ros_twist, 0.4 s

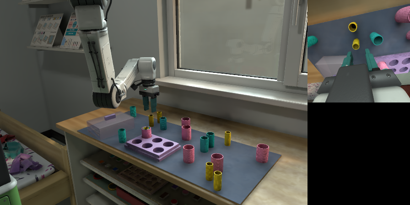R 718 139 111, 0 0 -100, 0 -100 0, 40. Base. Camera -179 -735 549, 69 65 -31, 67 -74 -5

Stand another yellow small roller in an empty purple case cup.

twist: {linear: {x: 0.024, y: 0.015, z: -0.022}, angular: {x: 0.00, y: 0.00, z: 0.00}}
gripper: {position: 0.040}
cmd_vel: {linear: {x: 0.000, y: 0.000}, angular: {z: 0.000}}
